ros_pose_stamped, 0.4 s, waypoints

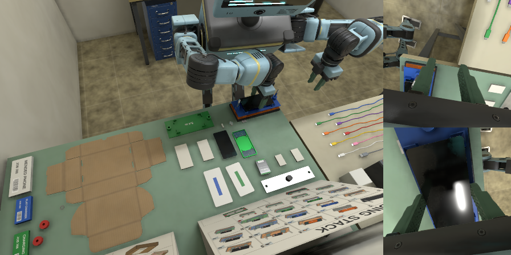R 305 52 65, 0 0 -100, -99 -16 0, 70. L 338 262 172, 0 0 -100, 99 14 0, 36. Base. Camera 901 -342 867, -52 7 -85, 14 99 0
right_pose: {position: {x: 0.3055, y: 0.0515, z: 0.0651}, orientation: {x: 0.760, y: -0.650, z: 0.001, w: 0.001}}
right_gripper: {position: 0.0703}
left_pose: {position: {x: 0.3380, y: 0.2620, z: 0.1719}, orientation: {x: 0.657, y: 0.754, z: 0.001, w: 0.001}}
left_gripper: {position: 0.0362}
base: {forward: 0.0000, left: 0.0000, turn_left: 0.000}

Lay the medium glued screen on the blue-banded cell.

right_pose: {position: {x: 0.3055, y: 0.0515, z: 0.0551}, orientation: {x: 0.764, y: -0.645, z: -0.001, w: -0.001}}
right_gripper: {position: 0.0655}
left_pose: {position: {x: 0.3374, y: 0.2625, z: 0.1718}, orientation: {x: 0.659, y: 0.752, z: 0.003, w: -0.001}}
base: {forward: -0.0001, left: -0.0004, turn_left: -0.001}
